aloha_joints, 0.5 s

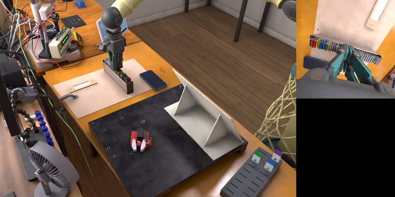R joints 147 74 11 93 -77 -67 10, 630 -708 99, 0 0 -100, -5 -100 0, 0. Torso joints 607. Base. Camera 1157 195 824, -46 -59 -67, -78 62 -1
[2.566, 1.286, 0.197, 1.628, -1.345, -1.169, 0.178, 0.00, 0.607, 0.000, 0.000, 0.000]

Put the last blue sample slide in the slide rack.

[2.564, 1.288, 0.197, 1.625, -1.343, -1.168, 0.173, 0.11, 0.607, 0.000, 0.000, 0.000]
